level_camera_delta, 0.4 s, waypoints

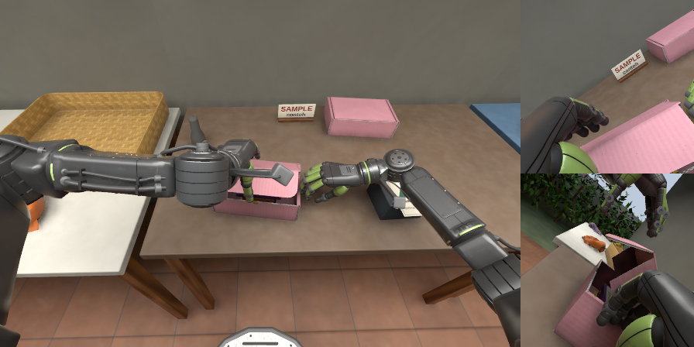R 143 522 372, -53 85 -1, -85 -53 1, 26, tips 15 24 124, 21 59 123, 4 71 126, -12 70 122, -27 72 109. L -18 392 338, 17 96 22, -9 24 -97, 92, tips 15 7 124, 21 -100 126, 4 -100 125, -12 -101 122, -27 -100 105. Base. Head 0 49. Camera 590, 0 75 66, 100 0 0

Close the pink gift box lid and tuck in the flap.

R503491505500507502522t500492500i500518503m500511499r500508500l500508500 L500507503502501500501t500500500i500500500m500500500r500500499l500500500 B500500500
